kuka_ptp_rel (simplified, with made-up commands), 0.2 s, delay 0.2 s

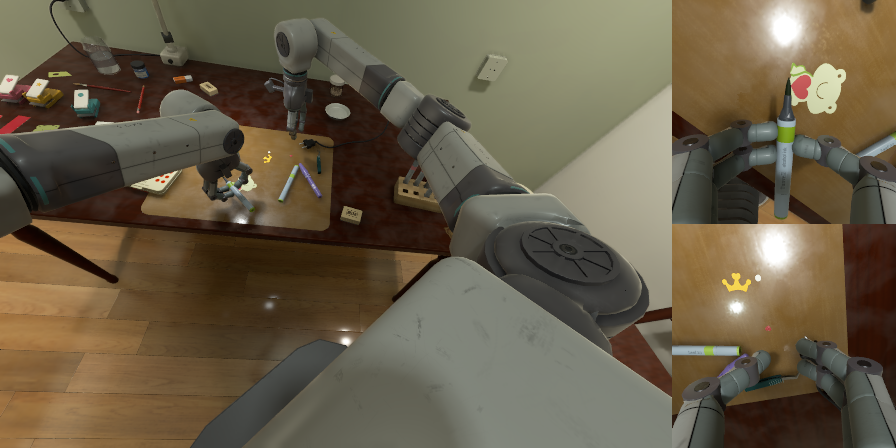R joints 81 45 -59 53 -111 94 -126, 700 -424 86, -1 0 -100, 64 -77 -1, 25, tips 0 -22 146, 12 20 146, -12 20 147. L joints 107 -11 -114 64 107 -61 165, 623 -173 44, 3 -14 -99, 6 -99 14, 10, tips 0 15 128, 12 -12 130, -12 -12 130. Torso joints 180. Camera 169 -54 582, 34 -43 -84, -63 -76 14

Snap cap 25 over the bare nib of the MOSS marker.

R: GRIP(25.0)
L: PTP_REL {A1 -0.05, A2 4.22, A3 1.43, A4 5.00, A5 -1.61, A6 4.34, A7 -5.15}
L: GRIP(0.0)
